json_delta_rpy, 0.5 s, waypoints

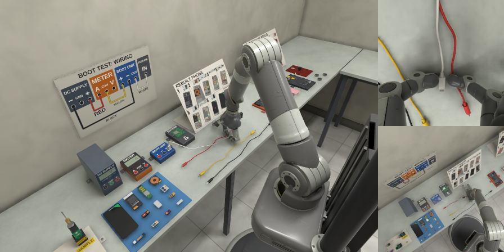R 446 -333 823, 4 -3 -100, 82 -57 5, 13, tips 0 -16 157, 30 125 156, 0 21 159, -30 125 157. Base. Camera 84 592 1721, 43 -64 -63, -85 -52 -6

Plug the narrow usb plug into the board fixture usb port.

{"arm": {"position": {"x": -0.6, "y": 0.3, "z": -2.5}, "rotation": {"roll": -0.3, "pitch": -0.2, "yaw": 0.5}, "grip": 0.06, "thumb": {"thumb_x": 0.0, "thumb_y": 3.9, "thumb_z": 1.1}, "index": {"index_x": 0.0, "index_y": -0.7, "index_z": 0.8}, "middle": {"middle_x": 0.0, "middle_y": -0.2, "middle_z": 0.8}, "ring": {"ring_x": 0.0, "ring_y": 0.3, "ring_z": 0.2}}, "base": {"forward": 0.2, "left": 0.0, "turn_left": 0.0}}
